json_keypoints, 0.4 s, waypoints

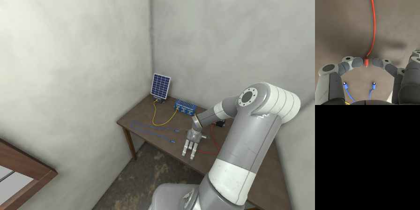R 482 -99 972, 0 0 -100, -91 41 0, 23, tips 0 -24 158, 30 122 159, 0 22 160, -30 124 157. Base. Camera 24 159 1771, 76 2 -65, 3 -100 0
{"arm": {"points": [482.2, -98.0, 1092.0, 501.3, -107.2, 972.0, 462.4, -89.8, 972.0], "thumb": [0.0, -23.9, 157.7], "index": [30.3, 122.5, 159.0], "middle": [0.0, 22.0, 160.3], "ring": [-30.3, 124.2, 157.3]}, "base": [0.0, 0.0, 0.000]}

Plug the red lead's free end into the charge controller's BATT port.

{"arm": {"points": [483.3, -97.9, 1068.7, 502.4, -106.3, 948.7, 464.6, -90.3, 948.6], "thumb": [0.0, -23.0, 157.2], "index": [30.3, 124.0, 157.5], "middle": [0.0, 19.5, 159.3], "ring": [-30.3, 124.4, 157.0]}, "base": [0.2, 0.0, 0.000]}
